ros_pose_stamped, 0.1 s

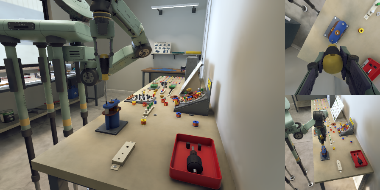R 381 -359 291, 1 0 -100, 98 22 1, 31. Base. Camera 509 -975 331, 3 96 -26, 100 -3 1
pose: {position: {x: 0.3805, y: -0.3586, z: 0.2912}, orientation: {x: 0.626, y: 0.779, z: 0.003, w: 0.002}}
gripper: {position: 0.0309}
base: {forward: 0.0000, left: 0.0000, turn_left: 0.000}

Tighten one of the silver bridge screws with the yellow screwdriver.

pose: {position: {x: 0.3814, y: -0.3592, z: 0.2917}, orientation: {x: 0.603, y: 0.798, z: -0.001, w: -0.003}}
gripper: {position: 0.0215}
base: {forward: 0.0000, left: -0.0001, turn_left: 0.000}
